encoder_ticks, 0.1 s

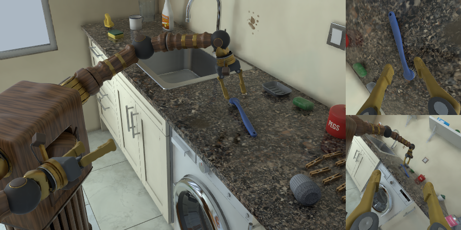R joints 161 74 34 139 16 -20 70, 334 -110 1129, 24 97 -6, 90 -19 39, 100. L joints 125 54 59 59 -69 -78 -65, 588 494 1014, 34 -6 -94, -87 -41 -29, 50. Torso joints 288. Camera 733 -696 1640, -27 81 -53, 95 31 -1
3884,2895,2439,3635,2230,1820,2845,100,3469,2657,2719,2716,1264,1162,1303,50,288

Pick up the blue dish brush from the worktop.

3882,2894,2441,3634,2231,1820,2843,100,3445,2647,2716,2703,1266,1182,1297,42,288
